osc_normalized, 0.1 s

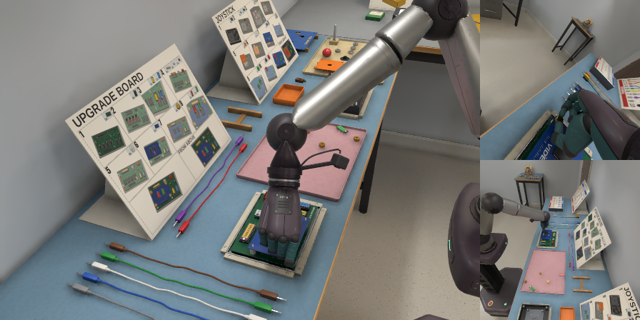R 446 258 31, 0 0 -100, -26 97 0, 3, tips 18 33 106, 18 59 108, 6 43 65, -9 40 58, -21 40 53. Base. Camera 275 859 693, 33 -75 -57, -92 -39 -3

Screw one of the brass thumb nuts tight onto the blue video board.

[-0.001, -0.006, 0.000, -0.001, 0.000, -0.327, 1.00, 0.000, 0.000, 0.000, 0.000, 0.000, 0.000, 0.000, 0.003, -0.006, 0.000, 0.000, 0.000, 0.000, 0.000, 0.000, 0.000, 0.000, 0.000]
